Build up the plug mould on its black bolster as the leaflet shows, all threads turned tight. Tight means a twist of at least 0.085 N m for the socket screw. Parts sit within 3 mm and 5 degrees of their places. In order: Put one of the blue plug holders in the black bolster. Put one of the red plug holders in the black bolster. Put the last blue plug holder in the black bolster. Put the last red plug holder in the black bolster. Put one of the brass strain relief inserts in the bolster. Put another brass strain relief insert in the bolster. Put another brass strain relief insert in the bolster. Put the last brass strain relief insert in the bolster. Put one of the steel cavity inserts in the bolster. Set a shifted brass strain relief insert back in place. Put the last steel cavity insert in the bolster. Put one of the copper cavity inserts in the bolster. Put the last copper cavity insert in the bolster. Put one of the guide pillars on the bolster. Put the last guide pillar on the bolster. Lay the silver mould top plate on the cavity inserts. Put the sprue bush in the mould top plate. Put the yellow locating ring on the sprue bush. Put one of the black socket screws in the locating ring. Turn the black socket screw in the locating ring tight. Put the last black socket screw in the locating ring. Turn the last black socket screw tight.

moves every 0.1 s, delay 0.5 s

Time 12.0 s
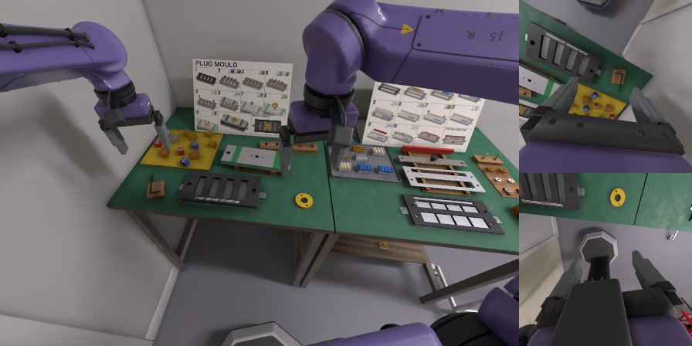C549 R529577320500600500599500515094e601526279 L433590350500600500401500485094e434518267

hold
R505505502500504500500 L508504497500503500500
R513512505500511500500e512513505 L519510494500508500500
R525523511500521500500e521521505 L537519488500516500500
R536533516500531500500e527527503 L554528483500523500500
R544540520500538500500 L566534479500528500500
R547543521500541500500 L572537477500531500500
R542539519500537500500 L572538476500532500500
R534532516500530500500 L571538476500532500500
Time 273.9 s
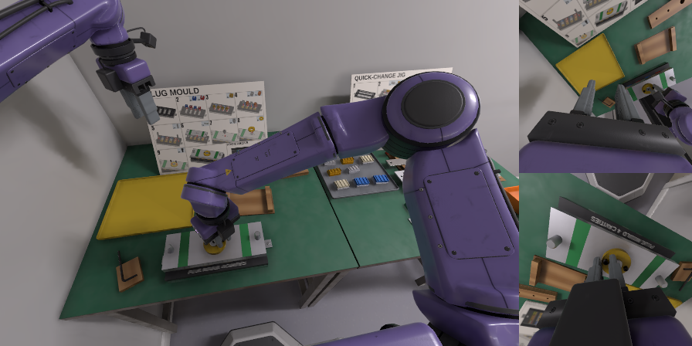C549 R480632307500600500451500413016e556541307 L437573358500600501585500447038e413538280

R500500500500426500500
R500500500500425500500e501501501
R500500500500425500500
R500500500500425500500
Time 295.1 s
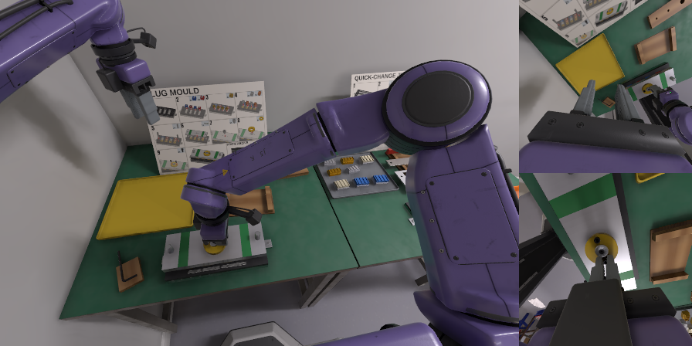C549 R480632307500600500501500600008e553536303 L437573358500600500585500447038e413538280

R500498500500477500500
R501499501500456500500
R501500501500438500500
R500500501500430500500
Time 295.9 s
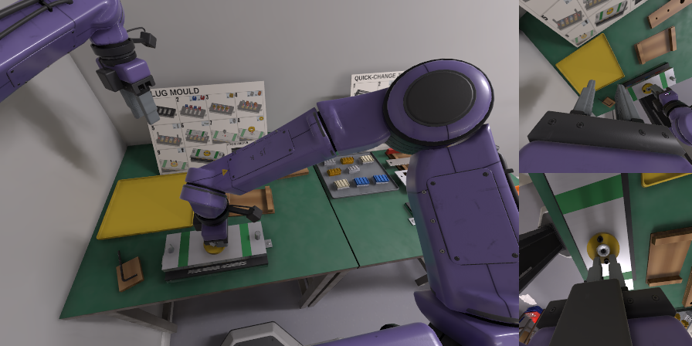C549 R480632307500600500466500594016e554537304 L437573358500600501585500447038e413538280

R500500500500427500500
R500500499500427500500
R500500500500427500500
R500500500500427500500
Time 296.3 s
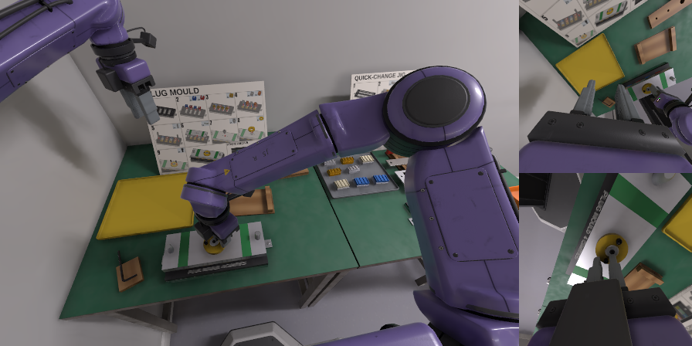C549 R480632307500600500413500550016e555539306 L437573358500600501585500447038e413538280

R500500500500427500500
R500500500500427500500e501502501
R500500499500427500500
R500500500500427500500
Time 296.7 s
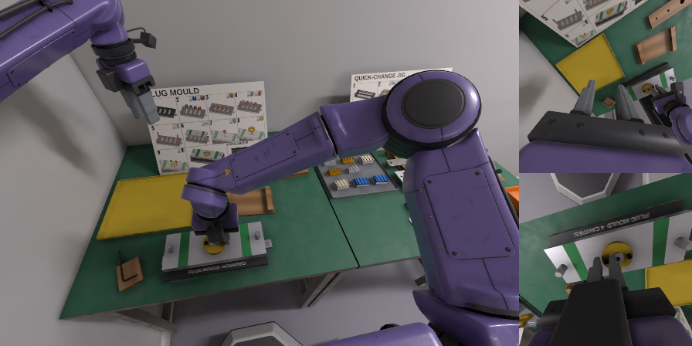C549 R480632307500600500404500472016e556541307 L437573358500600501585500447038e413538280

R500500500500427500500
R500500500500428500500
R500500500500428500500
R500500500500431500500e500501501
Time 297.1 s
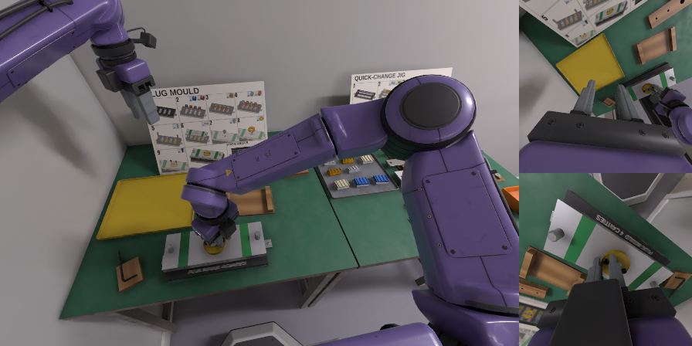C549 R480632307500600500454500411016e556542307 L437573358500600500585500447038e413538280

R500501500500449500500
hold
hold
hold
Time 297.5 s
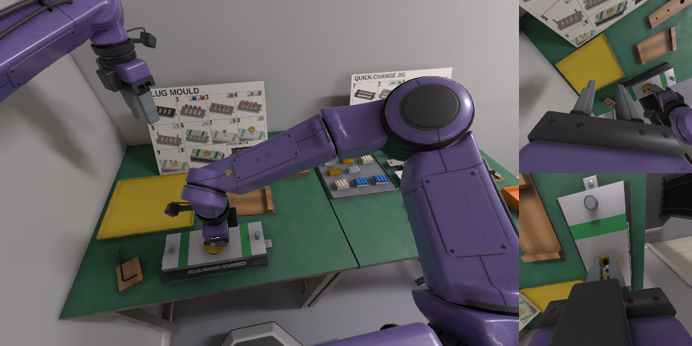C549 R480632307500600500532500405016e557543308 L437573358500600501585500447038e413538280

hold
hold
R500500500500500500484
hold
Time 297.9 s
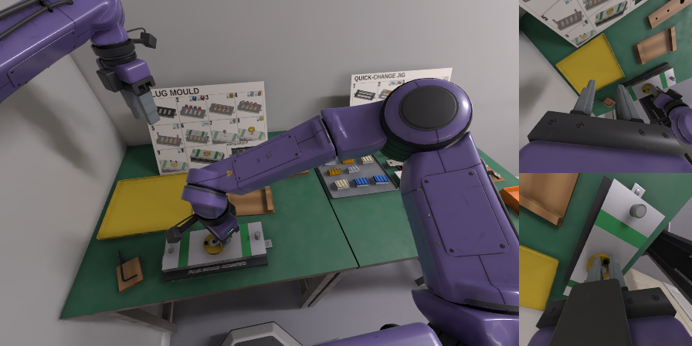C549 R480632307500600500576500435016e557543308 L437573358500600501585500447038e413538280

hold
hold
hold
hold
R500500500500512500500
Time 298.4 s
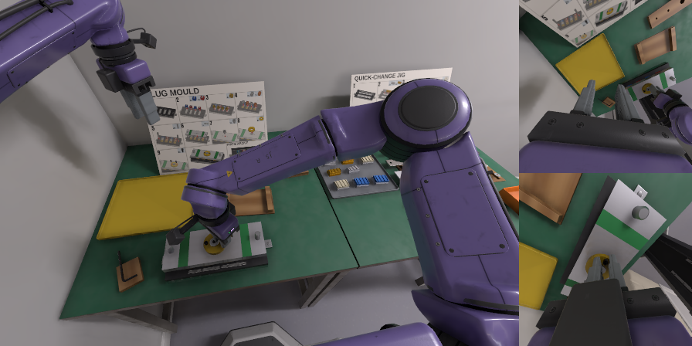C549 R480632307500600500577500436008e557543308 L437573358500600501585500447038e413538280

R500500500500532500500
R500500500500553500500
R500500500500565500500
R500500500500569500500e498496497
R500500500500570500500
R500500500500563500500
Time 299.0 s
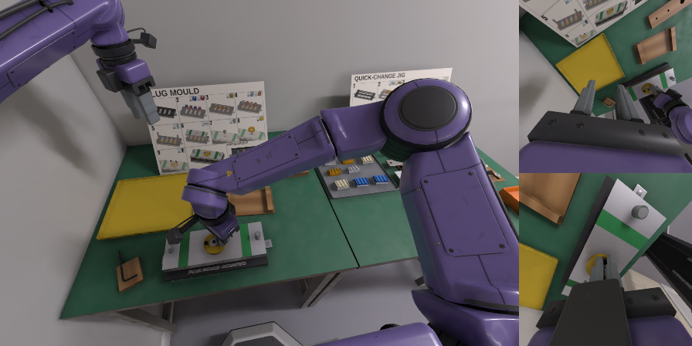C549 R480632307500600500569500428008e557543308 L437573358500600501585500447038e413538280

R500500500500549500500
R500500500500536500500
R500500500500527500500
R500500500500524500500
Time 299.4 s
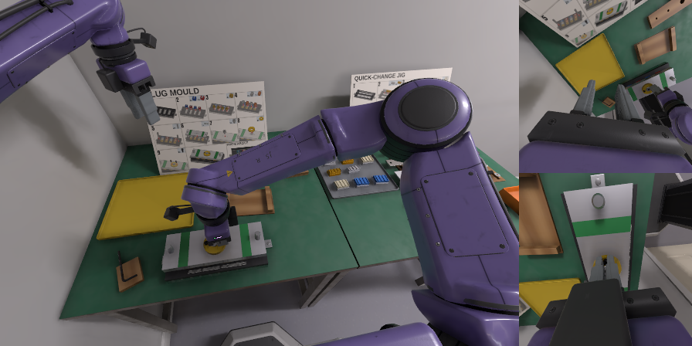C549 R480632307500600500504500400008e556543308 L437573358500600500585500447038e413538280

R500500500500523500500
R500500500500531500500
R500500500500545500500
R500500500500559500500e497495497
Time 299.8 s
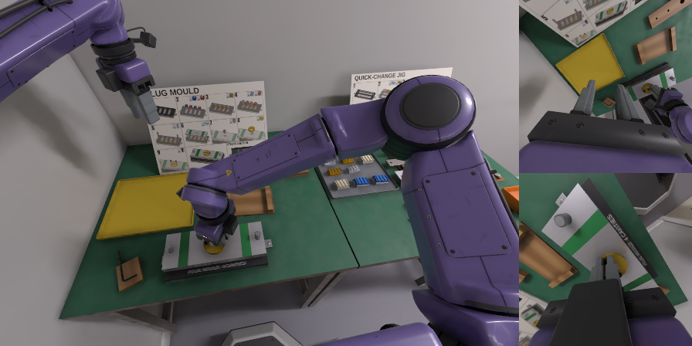C549 R480632307500600500456500410008e556542308 L437573358500600501585500447038e413538280

R500500500500567500500
R500500500500570500500
R500500500500570500500
R500500500500500500500
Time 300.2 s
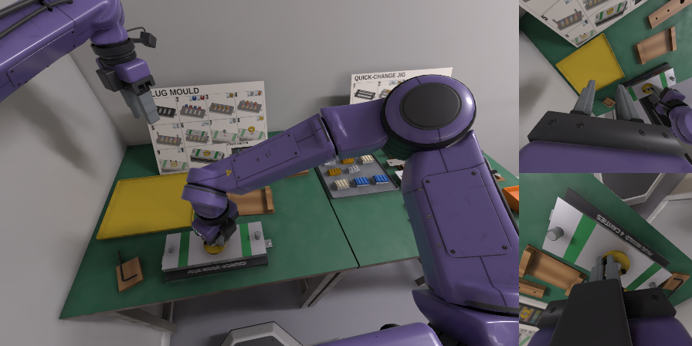C549 R480632307500600500430500429008e556542307 L437573358500600501585500447038e413538280

hold
hold
hold
hold
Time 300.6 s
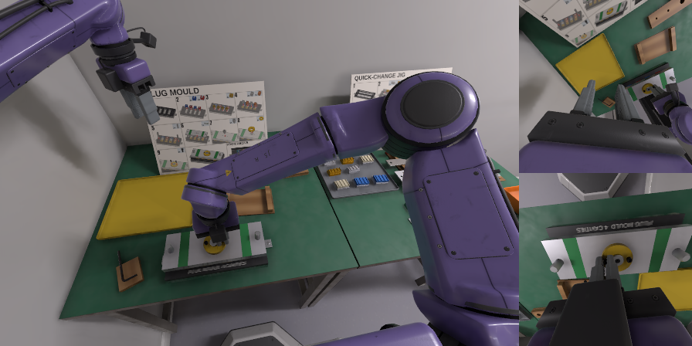C549 R480632308500600500400500496008e555540307 L437573358500600501585500447038e413538280

R500500500500502500500
R500500500500519500500
R500500500500538500500
R500500500500554500500e497495497
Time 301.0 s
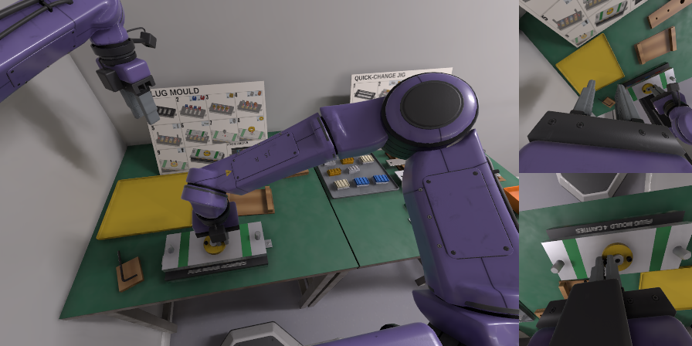C549 R480632307500600500403500477008e556541307 L437573358500600501585500447038e413538280

R500500499500561500500
R500500499500563500500
R500500499499560500500
R500500500499544500500
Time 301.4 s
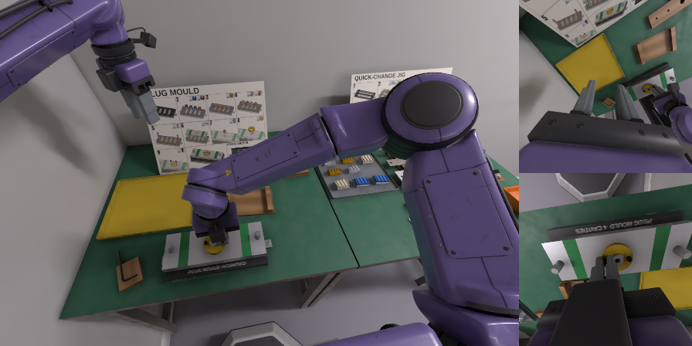C549 R480632307500600500400500492008e556541307 L437573358500600501585500447038e413538280

R501500500500525500500
hold
hold
hold
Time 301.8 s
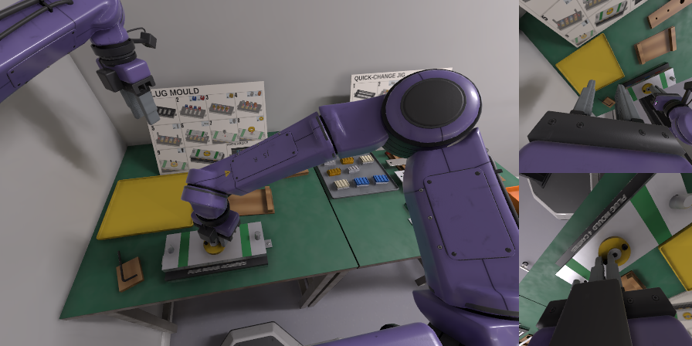C549 R480632307500600500417499556009e555539306 L437573358500600501585500447038e413538280

hold
R502500501500510499500
R502500501500520499500
R502500501500528500500e497496497
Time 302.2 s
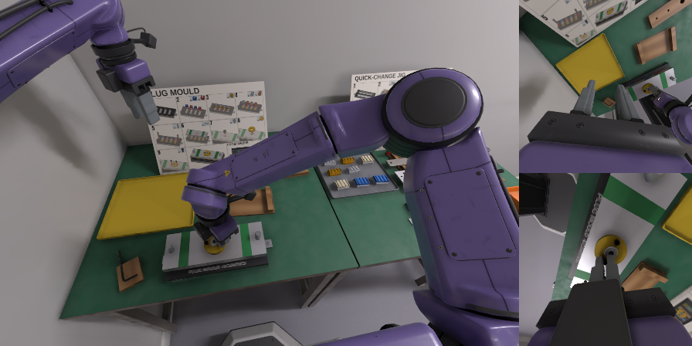C549 R480632307499600500432499573008e555539306 L437573358500600501585500447038e413538280

R501500500500529500500
R501500500500522500500
hold
hold
hold
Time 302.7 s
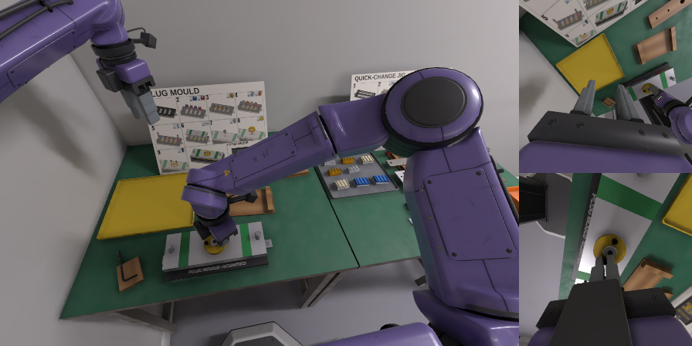C549 R480632307500600500444500583008e555539305 L437573358500600501585500447038e413538280

hold
R501500500500500500514
hold
hold
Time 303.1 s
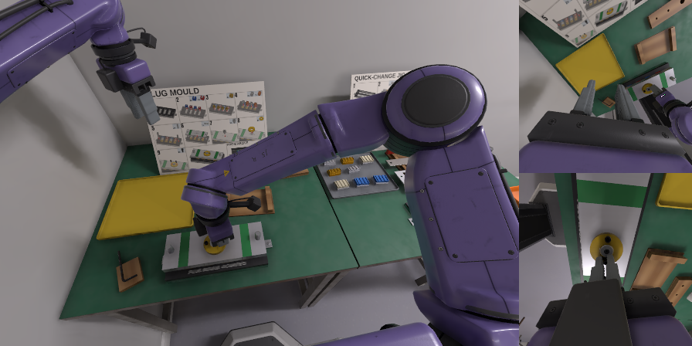C549 R480632307500600500461500592008e554538305 L437573358500600500585500447038e413538280

R500500500
hold
hold
R500498500
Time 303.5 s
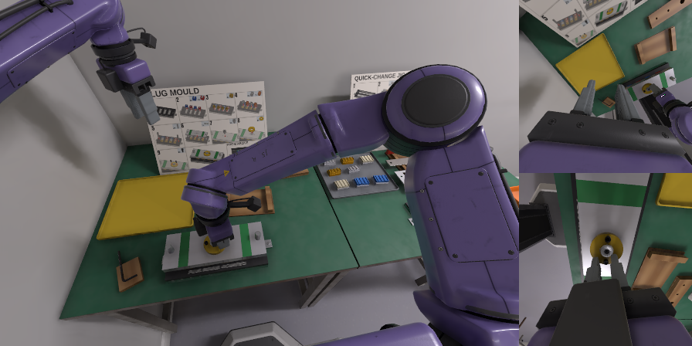C549 R480632307500600500461500592022e554538305 L437573358500600501585500447038e413538280

R500487500
R502474499
R510459494
R520449488
R533446480
R541449476
R541458477
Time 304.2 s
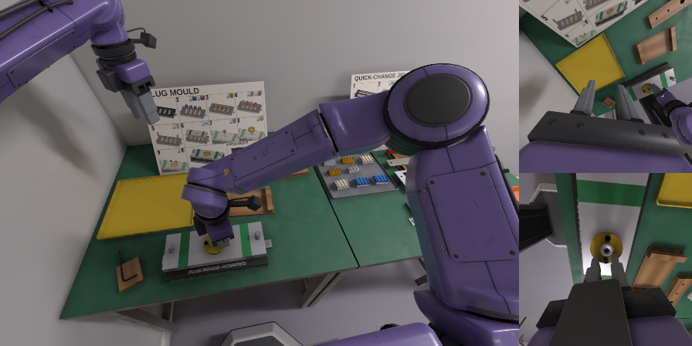C549 R480629307500600500461500592022e555537304 L437573358500600500585500447038e413538280

R533468481
R521481488
hold
hold
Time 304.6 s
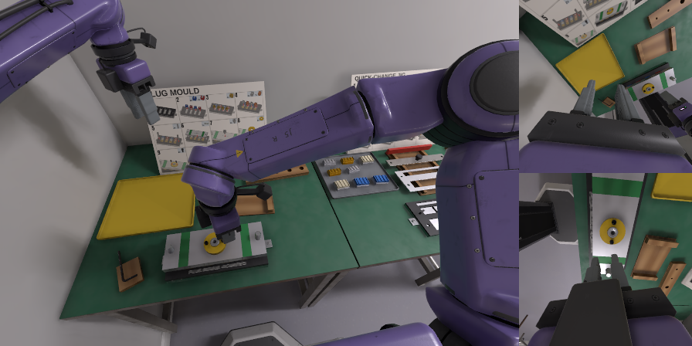C549 R488613303499600501461499592022e567529299 L437573358500600500585500447038e413538280

hold
hold
hold
hold
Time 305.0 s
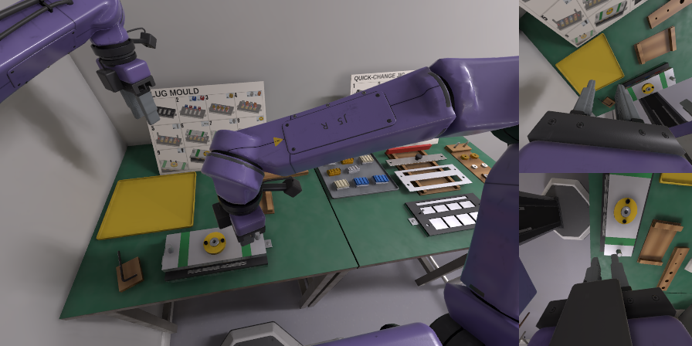C549 R496605298499600501461499592022e577526294 L437573358500600501585500447038e413538280

hold
hold
hold
hold
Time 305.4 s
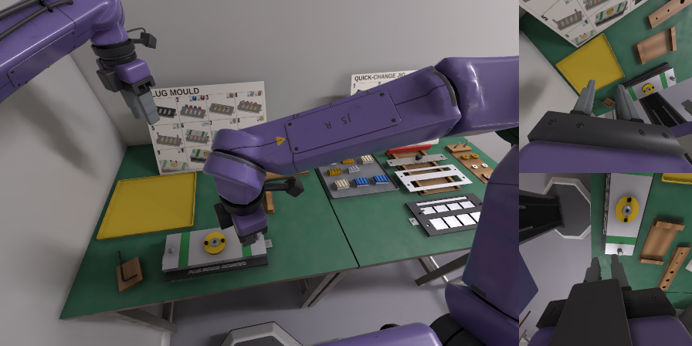C549 R497605297500600500461500592022e577525294 L437573358500600500585500447038e413538280

hold
hold
hold
hold
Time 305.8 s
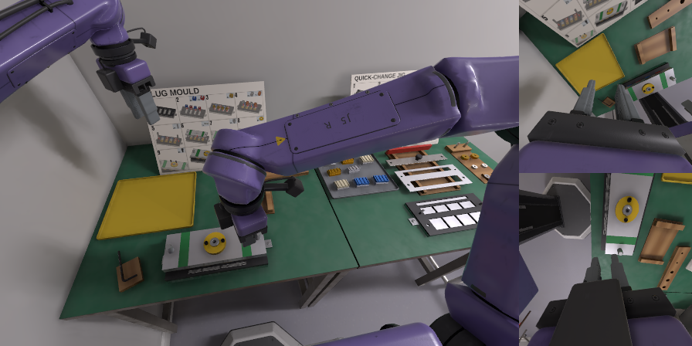C549 R497605297500600500461500592022e577525294 L437573358500600501585500447038e413538280

done
